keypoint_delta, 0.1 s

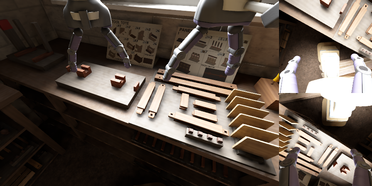R 133 149 216, 0 100 0, -99 0 -14, 126, tips 0 -74 146, 0 74 147. L -108 176 288, 0 100 0, 99 0 14, 126, tips 0 75 146, 0 -74 147. Base. Head -8 44. Camera 502, 0 70 71, 100 0 0

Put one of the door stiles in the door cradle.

R501500500500500501500501501 L501500501500500499500500499 B504486552
